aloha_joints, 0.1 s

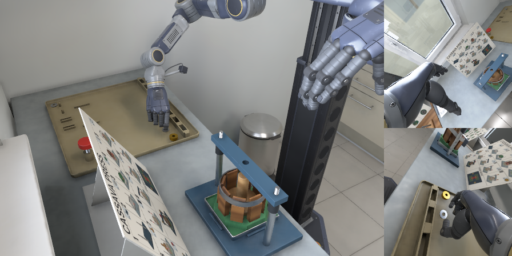R joints 84 72 -114 100 101 -45 -60, 386 -253 22, 1 2 -100, 43 90 2, 20, tips 16 23 106, 17 71 108, 6 44 74, -10 40 66, -21 39 60. L joints 71 102 -42 76 103 -104 -12, 446 373 472, 0 0 -100, -88 48 0, 96, tips 15 12 123, 21 -106 124, 4 -106 125, -13 -107 122, -28 -104 102. Torso joints 605. Base. Camera 887 595 725, -48 -65 -59, -80 59 -1
[1.243, 1.779, -0.726, 1.319, 1.791, -1.810, -0.212, 1.00, 0.015, 0.012, 0.123, 0.021, -0.106, 0.124, 0.004, -0.106, 0.125, -0.013, -0.107, 0.122, -0.028, -0.104, 0.102, 1.464, 1.256, -1.996, 1.743, 1.766, -0.783, -1.042, 0.21, 0.016, 0.023, 0.106, 0.017, 0.071, 0.108, 0.006, 0.044, 0.074, -0.010, 0.040, 0.066, -0.021, 0.039, 0.060, 0.605, 0.000, 0.000, 0.000]

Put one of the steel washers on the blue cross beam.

[1.243, 1.779, -0.726, 1.319, 1.791, -1.810, -0.212, 1.00, 0.015, 0.012, 0.123, 0.021, -0.106, 0.124, 0.004, -0.106, 0.125, -0.013, -0.107, 0.122, -0.028, -0.104, 0.102, 1.459, 1.257, -1.995, 1.745, 1.763, -0.781, -1.034, 0.20, 0.016, 0.023, 0.106, 0.017, 0.071, 0.108, 0.006, 0.044, 0.074, -0.010, 0.040, 0.066, -0.021, 0.039, 0.059, 0.605, 0.000, 0.000, 0.000]
